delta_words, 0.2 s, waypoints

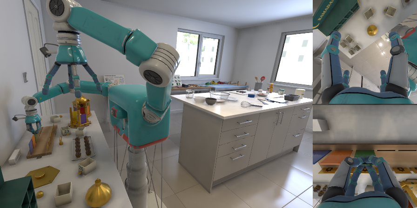R -789 491 953, 1 100 0, 31 -1 95, 2, tips 0 -8 122, 8 0 122, 0 8 123, -8 0 122. L -247 94 471, 0 100 0, -55 0 83, 126, tips 0 73 123, 73 0 123, 0 -73 123, -73 0 123. Base. Camera 577, 1 27 96, 100 -4 0

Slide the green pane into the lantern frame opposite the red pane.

R up 1 close 2t500515491i479500486m500478485r520500487 L right 0 B500500500
